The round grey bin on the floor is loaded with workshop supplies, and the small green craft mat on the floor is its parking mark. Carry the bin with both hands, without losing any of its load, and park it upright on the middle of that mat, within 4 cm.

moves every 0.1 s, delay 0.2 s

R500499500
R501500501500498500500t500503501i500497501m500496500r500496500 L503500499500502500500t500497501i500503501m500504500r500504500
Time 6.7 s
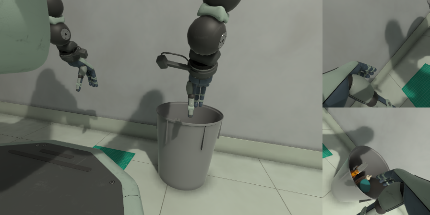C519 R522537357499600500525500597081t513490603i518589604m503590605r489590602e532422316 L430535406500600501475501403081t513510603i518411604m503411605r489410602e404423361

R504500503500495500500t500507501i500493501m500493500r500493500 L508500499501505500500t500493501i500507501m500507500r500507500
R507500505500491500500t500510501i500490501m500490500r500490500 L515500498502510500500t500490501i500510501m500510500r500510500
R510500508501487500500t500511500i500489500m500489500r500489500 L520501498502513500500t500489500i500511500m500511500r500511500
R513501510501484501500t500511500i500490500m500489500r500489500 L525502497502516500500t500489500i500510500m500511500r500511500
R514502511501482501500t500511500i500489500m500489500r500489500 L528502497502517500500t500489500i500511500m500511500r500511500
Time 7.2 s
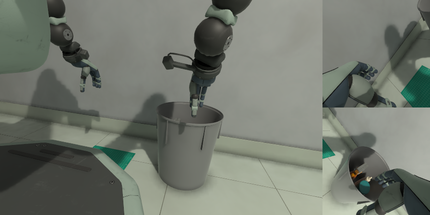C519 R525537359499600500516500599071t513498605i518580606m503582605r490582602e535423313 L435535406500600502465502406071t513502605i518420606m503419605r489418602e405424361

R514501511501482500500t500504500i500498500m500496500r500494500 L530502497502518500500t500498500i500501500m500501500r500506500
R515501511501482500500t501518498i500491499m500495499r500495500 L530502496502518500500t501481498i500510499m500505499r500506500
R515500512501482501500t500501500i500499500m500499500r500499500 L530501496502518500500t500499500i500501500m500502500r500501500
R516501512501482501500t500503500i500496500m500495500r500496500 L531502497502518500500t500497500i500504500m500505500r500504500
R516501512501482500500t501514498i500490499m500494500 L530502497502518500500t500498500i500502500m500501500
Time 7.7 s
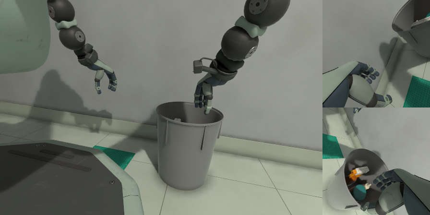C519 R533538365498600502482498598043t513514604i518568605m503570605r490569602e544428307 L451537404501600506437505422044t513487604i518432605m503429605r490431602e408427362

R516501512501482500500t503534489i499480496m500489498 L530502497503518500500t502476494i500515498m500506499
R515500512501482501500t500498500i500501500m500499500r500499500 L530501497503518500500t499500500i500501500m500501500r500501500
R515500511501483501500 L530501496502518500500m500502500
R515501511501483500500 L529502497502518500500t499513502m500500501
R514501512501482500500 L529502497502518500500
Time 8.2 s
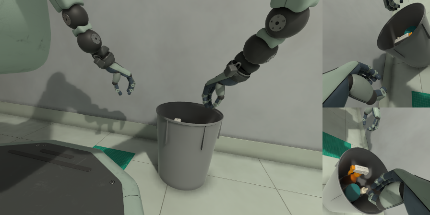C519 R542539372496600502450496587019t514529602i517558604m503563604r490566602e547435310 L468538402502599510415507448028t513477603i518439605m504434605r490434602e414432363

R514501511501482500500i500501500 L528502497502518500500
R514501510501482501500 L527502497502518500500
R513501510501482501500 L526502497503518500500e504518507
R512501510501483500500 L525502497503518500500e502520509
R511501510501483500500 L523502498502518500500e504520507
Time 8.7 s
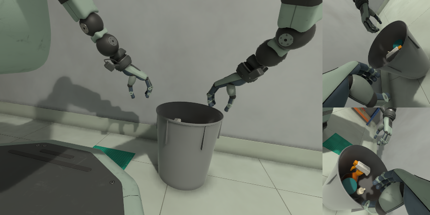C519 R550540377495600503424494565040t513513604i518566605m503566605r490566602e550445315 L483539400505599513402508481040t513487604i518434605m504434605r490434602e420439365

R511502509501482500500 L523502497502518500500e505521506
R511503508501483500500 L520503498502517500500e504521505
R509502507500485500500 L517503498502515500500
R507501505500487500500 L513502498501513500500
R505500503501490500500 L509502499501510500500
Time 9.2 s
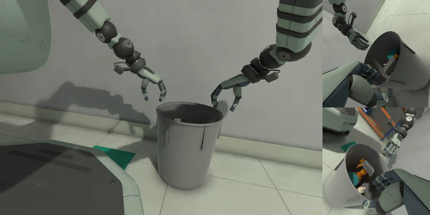C519 R556542382494600502407493537040t513513604i518566605m503566605r490566602e551462321 L495541399509598515401507514040t513487604i518434605m504434605r490434602e422449368

R502499501501495500500 L505501499501506499500
R500499500500498500500
hold
L499499500
hold
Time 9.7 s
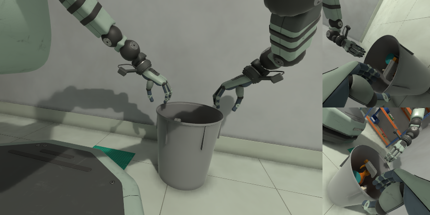C519 R558542383493600501403493525040t513513604i518566605m503566605r490566602e550472324 L499542398511598515404507526040t513487604i518434605m504434605r490434602e424455368

hold
hold
R498498499 L499498500
hold
R499498499
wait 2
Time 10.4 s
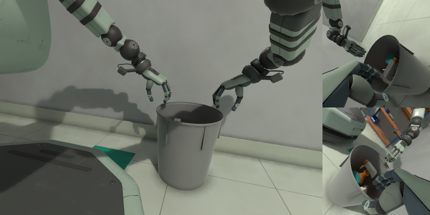C519 R558542384493600502403493525040t513513604i518566605m503566605r490566602e549472324 L499542399511598515404507526040t513487604i518434605m504434605r490434602e424454368

R496510497t500502500i500498500m500498500r500498500 L501511496t500498500i500502500m500503500r500502500
R494522495t500505500i500495500m500495500r500495500 L501522494t500495500i500505500m500505500r500505500
R494526497r500495500 L502527495t500495500i500505500m500505500r500505500
R496523499t500505500i500495500m500495500r500495500 L502523498t500495500i500505500m500505500r500505500
R497517500t500504500i500495500m500495500r500495500 L502517499t500496500i500505500m500505500r500505500
R498510499t500504500i500495500m500495500r500495500 L501510500t500496500i500505500m500505500r500505500
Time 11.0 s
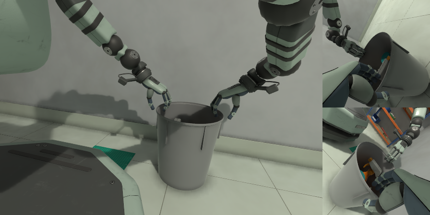C519 R556551383493600501403493525032t513517604i517562605m503561605r490562602e549476324 L500551397511598515404507526031t513483604i518439605m504439605r490438602e426460368

R498504499t500504500i500495500m500495500r500495500 L500504500i500505500m500506500r500505500
Rt500504500i500495500m500495500r500495500 L500501499t500496500i500505500m500506500r500505500
Rt500504500i500495500m500495500r500495500 Lt500496500i500505500m500506500r500505500
Rt499504500i500495500m500495500r500495500 Lt500496500i500506500m500506500r500505500
Rt499504500i500495500m500495500r500494500 Lt500496500i500506500m500506500r500505500
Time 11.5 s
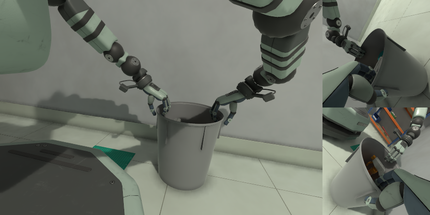C519 R555555383493600502403493525021t513522604i517555605m503555605r490555602e548481325 L500555397511598515404507526020t513478604i518445605m504446606r490445602e427465368

Rt500504500i500495500m500495500r500499500 Lt500496500i500506500m500506500r500505500
Rt500504500i500495500m500495500 Lt500496500i500506500m500506500r500505500
Rt500505500i500494500m500500499 Lt500495500i500506500m500505500r500505500
Rt500505500i500494500m500501499r500500499 Lt500495500m500501499
Rt500505500i500499499 Lt500495500i500504499r500500499
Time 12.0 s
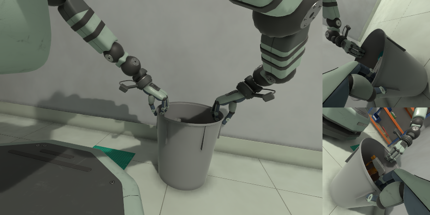C519 R555555383493600502403493525008t513528604i517547606m503549606r490552603e548481325 L500555397511598515404507526005t513472604i518454606m504455606r490452603e427465368

Rt500505500 Lt500490496i499508497m500506497r500503499
Rt500505500i500500499 Lt504470484i498520490m501513494r501506497
Rt501509496i499490497m500497499r500499500 Lt508456465i497531480m501518490r501508496
Rt504529483i498477490m500491496r500496499 Lt509454459i497533477m502519488r501510495
R500498499t508542464i497467480m501484492r501492497 L499498501t509454459i497533477m504519488r501509496
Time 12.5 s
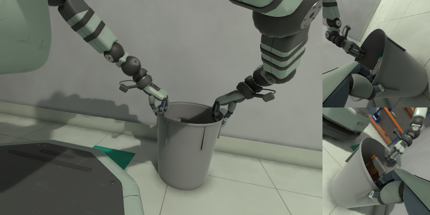C519 R555555383493600502403493525002t513534605i518548606m503550605r489553602e548481325 L500555397511598515404507526000t513468604i517457606m502457606r489454602e427465368

R500494499t510544459i497465476m501483491r501491496 L499495500
R500489499 L499490500m502519488
R500482500i496465476 L499483501i496533476
R500476500 L499476502
R500475499 L499476501
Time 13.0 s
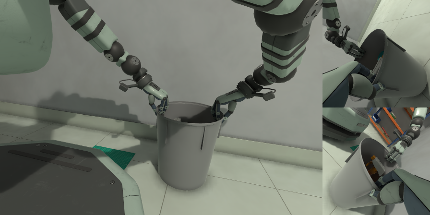C519 R555554383493600501403493524000t513537603i518545606m504548605r490551602e548480325 L500554396511598515404507527000t514467604i517458605m503457606r489455602e427464368

R500478499 L500479500
R501485500 L500485500
hold
L499495501
R500493499 L499493501
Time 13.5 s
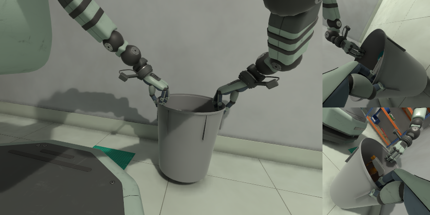C519 R555546383493600501403493524000t513537603i518545606m504548605r490551601e549472324 L500546396511598515404507527000t515467604i518458605m503457606r489455602e426457368

hold
hold
R495496500 L493496500
R488495500 L487496500
R480495500 L479495501
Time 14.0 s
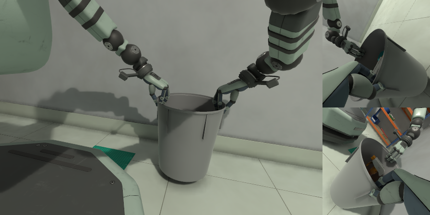C519 R555546382493600501403493524000t513537603i518545606m504548605r490551601e549471324 L500546396511598515404507527000t515467604i518458605m503457606r489455602e426457368

R474495500 L473494501
R465495499 L465495501t507454460r502509496
R459495499t510543461i496465475m500484491 L458495501
R453495498 L452495500
R450495498 L449495499
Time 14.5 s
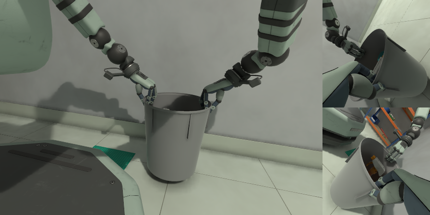C519 R541546383493600501403493524000t513537603i518545606m504548605r490551601e546462327 L486546397511598515404507527000t514467604i518458605m503457606r489455602e420451370

R449495498 L448495499
R449496499 L447495499
R448496499 L447496500
R448496499 L447496500e467494504
R449496498e477488510 L448496500e466495502
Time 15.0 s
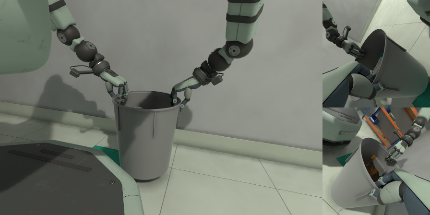C519 R514546383492600501403492524000t513537603i518545606m504548605r490551601e535449334 L459545397512598515404507527000t514467604i518458605m503457606r490455602e405443373

R449495498e478490509 L448496499
R448496499e475492510 L447496499
R449496499e474495511 L448496500
R453499499e475498510 L452499500
R459502499501500499500t509543461i496464474r500493498e477501510 L458502499
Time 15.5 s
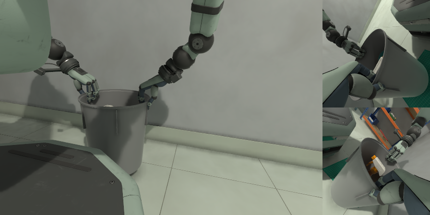C519 R486546383492600501403492525000t513537603i518545606m504548605r490551601e522443340 L431545397511598515404507527000t514467604i518458605m503457606r490454602e388439374

R467507499e482506509 L466507499
R475510499 L475510500
R486513499 L485513500500499500500
R494512500r501492497 L493512500
R499509500 L498510500t506454460r501510495
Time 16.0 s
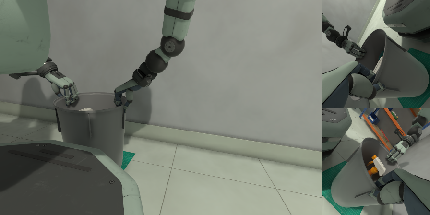C519 R468551383493600501403493524000t513537603i518545606m503548605r489551602e512445346 L413551397511598515404507527000t514467604i518458605m503457606r490455602e377442374

R500506499 L500505501
R501501500 L500501501
R501500499
hold
hold
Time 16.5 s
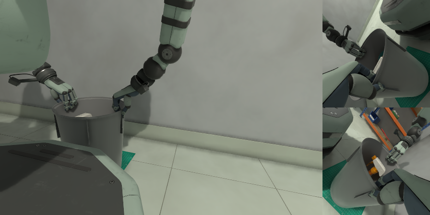C519 R467555383493600502403492524000t513537603i518545606m503548604r490551602e511449348 L412555397512598515404507527000t514467604i518458605m503457606r489455602e376448376

R501501499t504526485i498479490m500492496r500496499 L500500500t501471485i498518491m501510495r501505498
R501500499t501500500i500499500m500499500r500499500 L500499500t501500500i500501500m500501500r500501500
Rt500499500i500501500m500501500r500501500 Lt500501500i500499500m500499500r500499500
R501499499 L499498500
R502497499t500500499i500500499m500501499r500501500 L499496500t500499499i500499499m500499499r500499500
R502494500i500500499r500501500 L499494500t500500499m501499499r500499500
R502487499t500495500i500504499m500504500r500505500 L498487500t500504499i500496499m500496499r500495499
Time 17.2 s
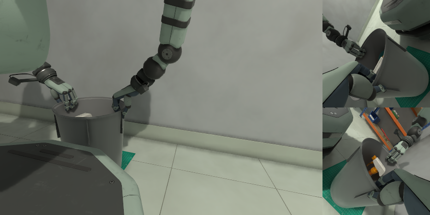C519 R467555383493600502403493524002t513534604i518547607m503550605r489552602e511449348 L412555397511598515404507526002t514470604i518456606m502455606r489453603e376447376

R503479499t500490501i500509498m500509500r500509499 L497479500t499508500i500490499m501490499r500492499
R506469498t500487501i499513498m500514500r500512499 L495468500t499510501i500486499m501486499r500491499
R508461498t500486501i499513499m500513500r500512500 L492461501t499510501i500486500m501487500r500489500
R512459497t500487500i500510500m500511500r500511500 L487459503t500510501i500489501m500490500r500489500
R516462496t500487500i500509501m500509500r500510500 L484463504t500511500i500490501m500491500r500489500
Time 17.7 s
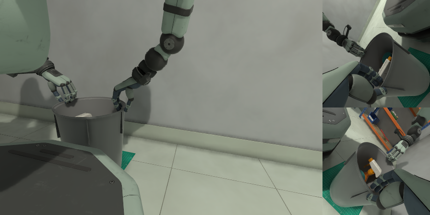C519 R469546383493600502403493525018t513527604i518556605m503559605r489561602e511442344 L411546398511598515404507526017t513476604i518447604m503446605r489445602e375440373

R516470495t500490500i500507501m500507500r500508500 L484471503t500511500i500491500m500491500r500490500
R513480496m500504500r500504500 L487479502t500507500i500494500r500494500
R508490498i500502500m500501500r500500501 L492489502t500503500
Rm500498500r500498500
Rr500497500
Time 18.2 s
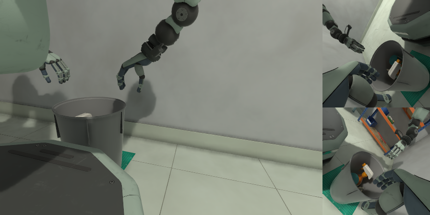C519 R476529381493600502403493525047t513511604i517569605m503572605r489575602e515428335 L404530399511598515404507526045t513490604i518432605m504432605r489431602e370428364

Rm500498500r500497500
Rr500497500
hold
L501500499
R501500500
L501499499
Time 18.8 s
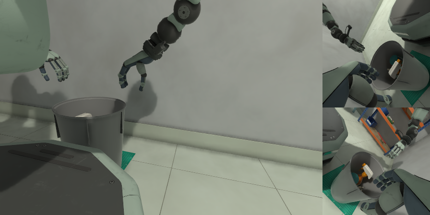C519 R477528381493600502403493525049t513509604i517570605m503570605r489571602e515428335 L403528400511598515404507526049t513491604i518431605m504430605r489430602e369427364

hold
hold
hold
hold
hold
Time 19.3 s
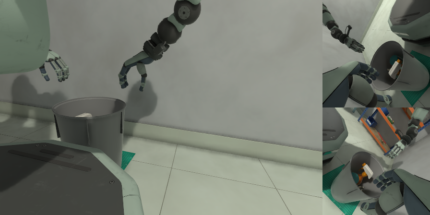C519 R477528381493600502403493525049t513509604i517570605m503570605r489570602e516428335 L403528400511598515404507526049t513491604i518431605m504430605r489430602e369427364

hold
hold
hold
hold
hold
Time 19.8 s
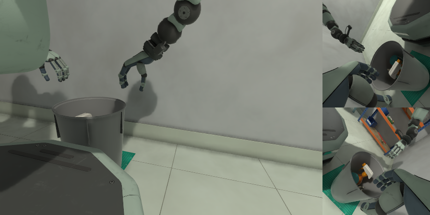C519 R477528381493600502403493525049t513509604i517570605m503570605r489570602e516428335 L403528400511598515404507526049t513491604i518431605m504430605r489430602e369427364

done
